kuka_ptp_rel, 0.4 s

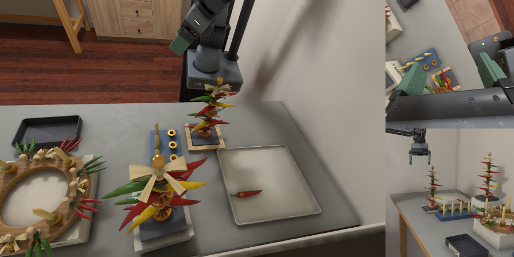R joints 10 2 97 -32 83 -83, 418 -162 1139, -9 -51 -85, -98 20 -1, 94. Torso joints 440. Base. Camera 945 -174 1392, -61 12 -78, 3 99 13

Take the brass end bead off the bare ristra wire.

PTP_REL {A1 -0.01, A2 -0.86, A3 0.67, A4 0.06, A5 -0.03, A6 0.03}
SET_base({forward 63.3, left 2.8, turn_left 5.28})
